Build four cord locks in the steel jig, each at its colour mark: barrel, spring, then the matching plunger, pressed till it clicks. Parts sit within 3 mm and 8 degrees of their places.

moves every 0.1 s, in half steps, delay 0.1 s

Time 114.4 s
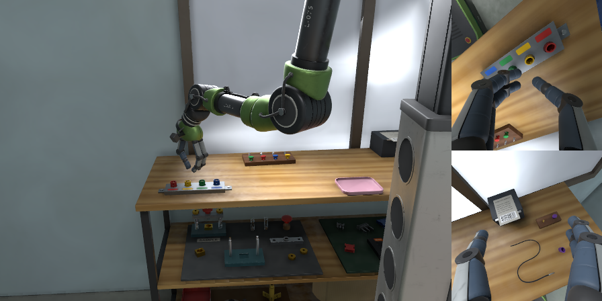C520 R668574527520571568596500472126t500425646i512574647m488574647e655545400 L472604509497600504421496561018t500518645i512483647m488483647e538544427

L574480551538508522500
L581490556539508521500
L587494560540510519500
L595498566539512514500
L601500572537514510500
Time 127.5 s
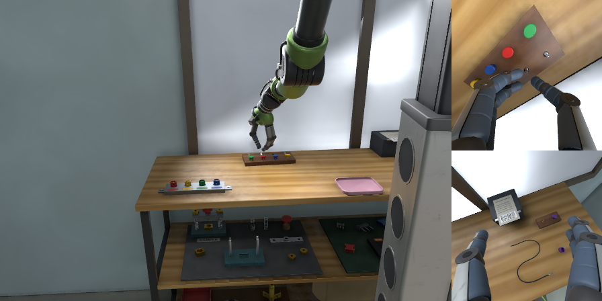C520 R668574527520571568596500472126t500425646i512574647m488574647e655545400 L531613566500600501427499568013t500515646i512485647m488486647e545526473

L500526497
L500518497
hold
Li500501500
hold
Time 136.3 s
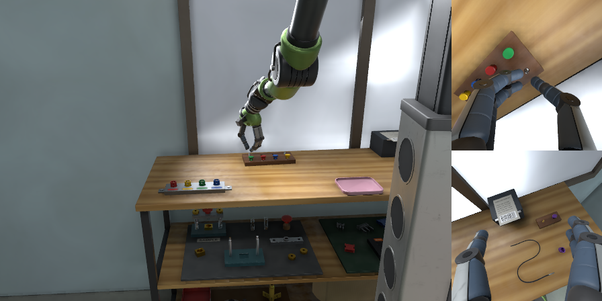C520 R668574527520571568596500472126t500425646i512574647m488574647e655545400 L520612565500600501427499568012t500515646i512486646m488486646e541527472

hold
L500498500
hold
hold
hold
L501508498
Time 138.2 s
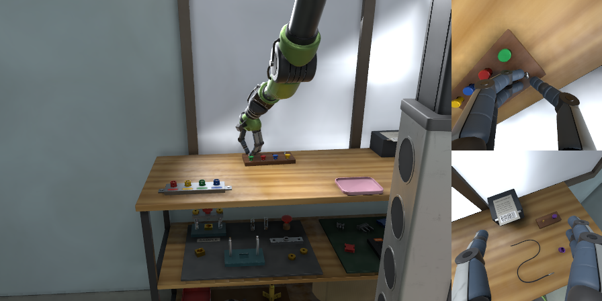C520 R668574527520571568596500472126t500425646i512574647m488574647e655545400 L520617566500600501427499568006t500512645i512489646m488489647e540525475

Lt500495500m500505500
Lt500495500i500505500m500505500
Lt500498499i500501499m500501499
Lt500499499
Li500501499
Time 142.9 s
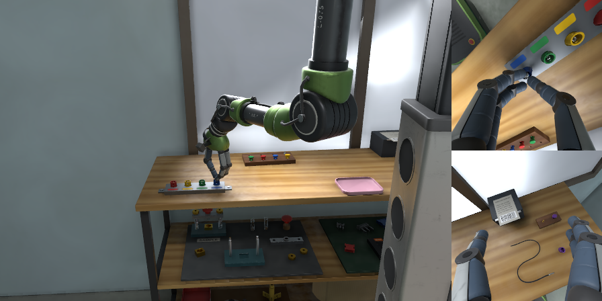C520 R668574527520571568596500472126t500425646i512574647m488574647e655545400 L489613505499600500427499568003t500511645i512489647m488492647e545545418

Lt500505500i500496500m500492500
Li500498500m500494500
hold
hold
hold
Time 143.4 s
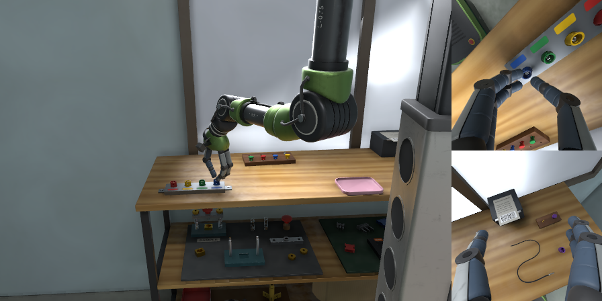C520 R668574527520571568596500472126t500425646i512574647m488574647e655545400 L489613505499600500427499568012t500515645i512486647m488486647e545545418

hold
L504480501502500501500
L510460507506500502500
L528446523516500509500
L546446538527500514500
L563458553537500517500
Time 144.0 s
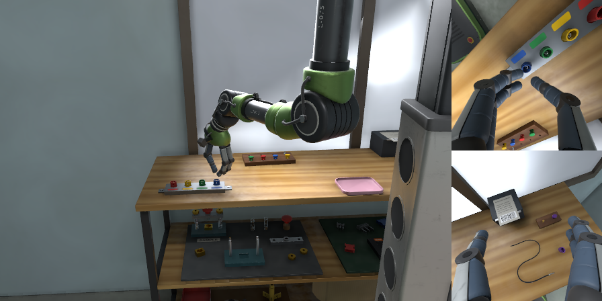C520 R668574527520571568596500472126t500425646i512574647m488574647e655545400 L491607507496600505427494568012t500515645i512486647m488485647e547545415

L573470560543500516500
L581482568545502513500
L588488576546502508500
L594496585542504503500
L598498590536504499500
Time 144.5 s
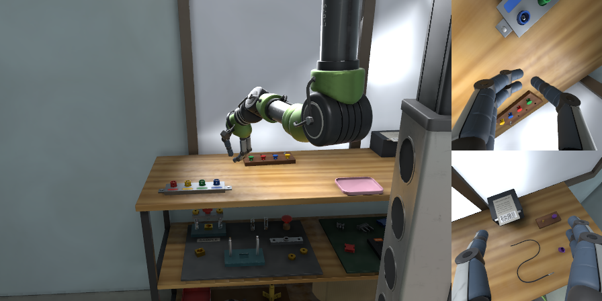C520 R668574527520571568596500472126t500425646i512574647m488574647e655545400 L509602524486592538429464561012t500515645i512486647m488485647e547544409

L600498594523504492500
L600498594511504488500
L599498596496502485500
L599498596483502486500
L596498596471502486500
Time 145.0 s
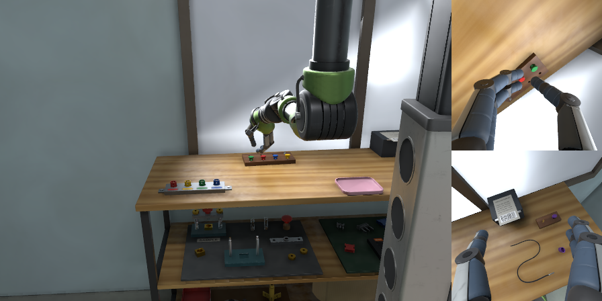C520 R668574527520571568596500472126t500425646i512574647m488574647e655545400 L528602543493589545428464559012t500515645i512486647m488485647e546545424

L594500592461502489500
L587506588454502492500
L580512580453500493500
L570522570455500497500
L560530558460500498500
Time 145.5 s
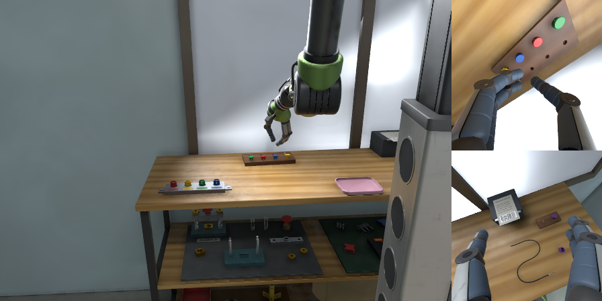C520 R668574527520571568596500472126t500425646i512574647m488574647e655545400 L549605563499599514426490567012t500515645i512486647m488485647e551535459

L542538538471500499500
L523540519483500500500
L509530504
hold
hold
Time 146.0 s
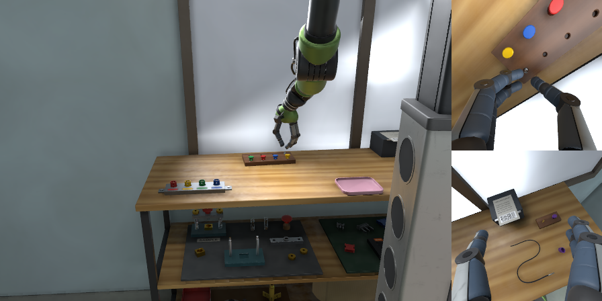C520 R668574527520571568596500472126t500425646i512574647m488574647e655545400 L554612568499600500427499568012t500515645i512486647m488485647e555523476

hold
hold
hold
L500508500
L500518500501500498500
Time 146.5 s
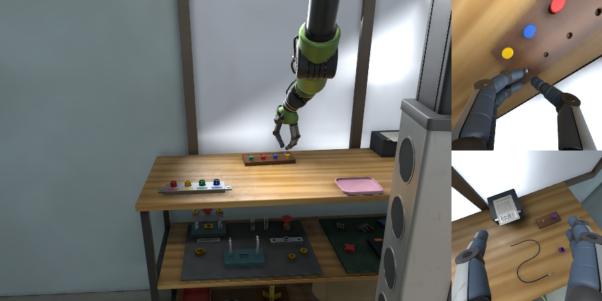C520 R668574527520571568596500472126t500425646i512574647m488574647e655545400 L554613568499600501427499568012t500515645i512486647m488485647e555523477

L500526497
L498526496
L500516497
hold
hold
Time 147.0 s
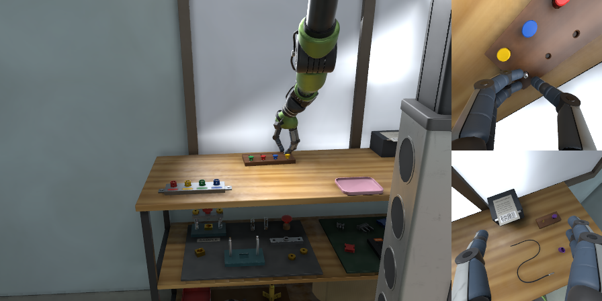C520 R668574527520571568596500472126t500425646i512574647m488574647e655545400 L554617568500600501427499568012t500515645i512486647m488486647e556520480

Li500499500
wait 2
Lt500495500i500505500m500505500
hold
Lt500495500m500505500
Lt500495500i500505500m500505500
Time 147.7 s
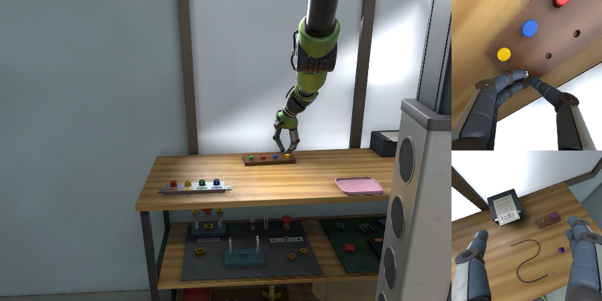C520 R668574527520571568596500472126t500425646i512574647m488574647e655545400 L554617568500600501427499568005t500511645i512490647m488489647e556520481

Lt500495500i500505500m500505500
Lt500497500i500501500m500503500
Lt500499499i500501499m500501499
Li500501499
hold
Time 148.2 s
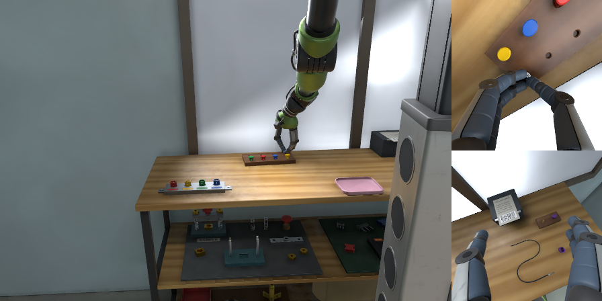C520 R668574527520571568596500472126t500425646i512574647m488574647e655545400 L554617568500600501427499568000t500508645i512491647m488494646e556520481

Lt500498500i500503500m500501500
hold
hold
hold
hold
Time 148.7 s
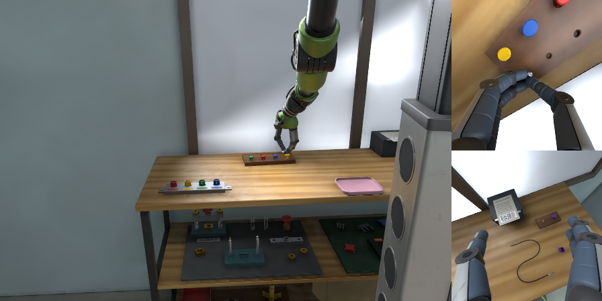C520 R668574527520571568596500472126t500425646i512574647m488574647e655545400 L555617568500600501427499568000t500506645i512493647m488494646e556520481

L498478496
L496456495t500499500m500501500
L487434488508498499500i500501500
L474424478516498499500
L457428464526496499500t500499499i500502499
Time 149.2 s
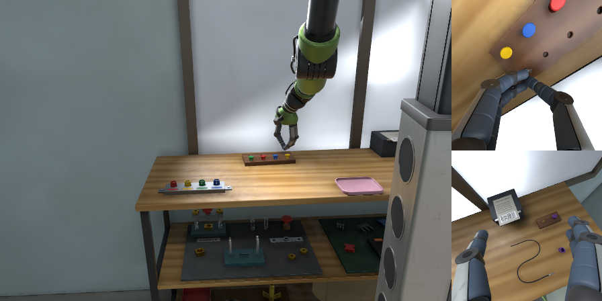C520 R668575527520571568596500472126t500425646i512574647m488574647e655545400 L553608567500600505426497567000t500506645i512494647m488495646e553528470

L438440453536494501500t500498499m500502499
L422458444543492502500
L414472438546492504500i500501500
L408484433547490507500m500501500
L401492429547488510500
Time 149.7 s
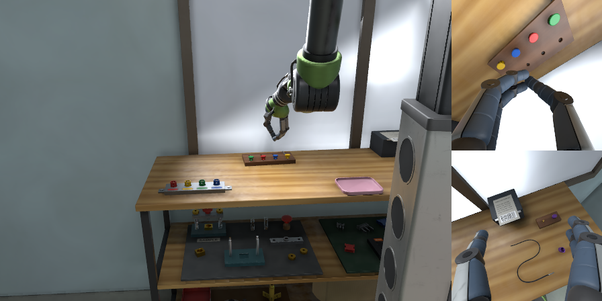C520 R668574527520571568596500472126t500425646i512574647m488574647e655545400 L539600558498595530423480561000t500505645i512495646m488495646e547541442

L395498424546488511500
L387500421542488513500
L384500419533486516500
L384500419524484518500
L384500421513484517500
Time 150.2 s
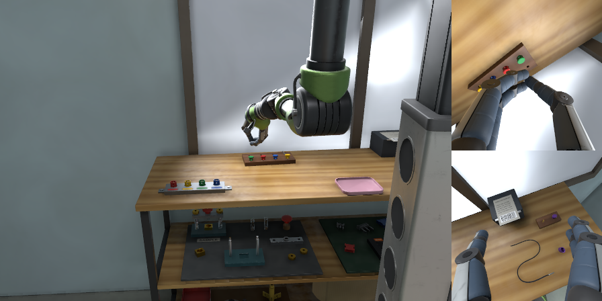C520 R668574527520571568596500472126t500425646i512574647m488574647e655545400 L513599542485581557421455543000t500505645i512495646m488495646e545545418

L383500423501484513500
L380498423489484509500
L380498423478484504500
L382496425470484498500
L385496427464484491500
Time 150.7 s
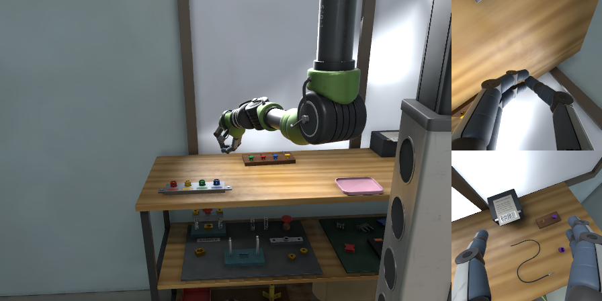C520 R668574527520571568596500472126t500425646i512574647m488574647e655545400 L487599525475584548419454538000t500505645i512495646m488495646e547545413

L389496432461486486500
L395500437457488481500
L402504441458490477500
L408510446458492472500
L416522449461492472500
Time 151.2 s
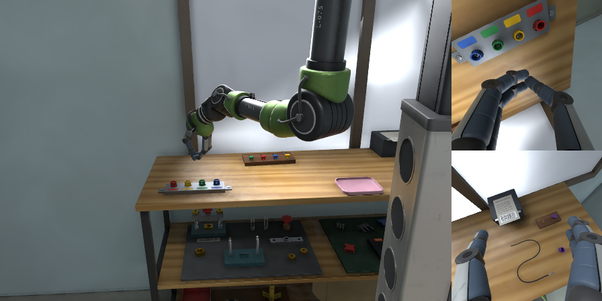C520 R668574527520571568596500472126t500425646i512574647m488574647e655545400 L465600512485597519411478540000t500505645i512495646m488495646e540544424

L422534454465492473500
L441546462474494479500
L463550476483496486500
L484540488
L496524495
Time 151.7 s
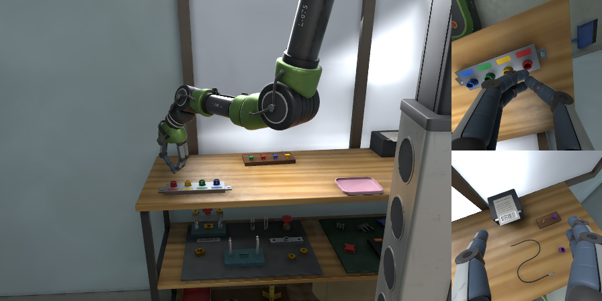C520 R668574527520571568596500472126t500425646i512574647m488574647e655545400 L454609505499600500408499539000t500505645i512495646m488495646e529542435

hold
hold
hold
hold
L506478502503500502500t500500499i500500499m500500499
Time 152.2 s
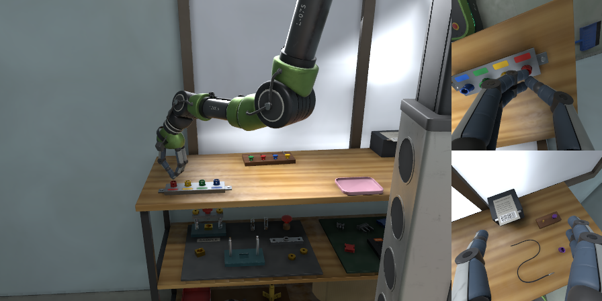C520 R668574527520571568596500472126t500425646i512574647m488574647e655545400 L454611505499600500408499539000t500505645i512495646m488495646e529542435

L514460505505502506500t500504500i500496500m500496500
L534450517513504512500t500508500i500492500m500492500
L555452527522506521500t500509501i500491501m500491501
L572462537531506525500
L583472542535508527500i500497500
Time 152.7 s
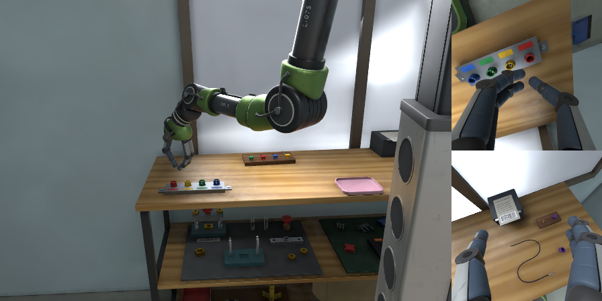C520 R668574527520571568596500472126t500425646i512574647m488574647e655545400 L463602510487598514410482540011t500515645i512486647m488486647e537544428

L588482546537508527500
L593490549540510524500
L599496554542512520500
L604500560542514518500
L612502563539514511500
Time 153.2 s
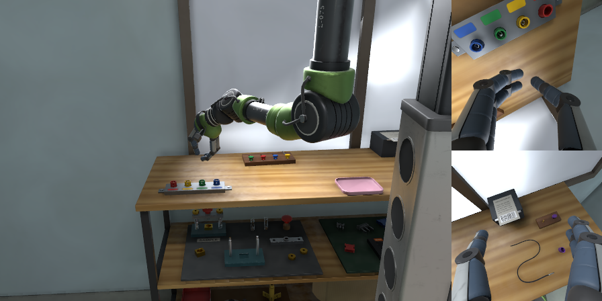C520 R668574527520571568596500472126t500425646i512574647m488574647e655545400 L480600521474588539417459538012t500515645i512486646m488486647e547545415

L614502567535516506500
L616500569528516498500
L615500570519516494500
L613498572510516490500
L613498572499516487500
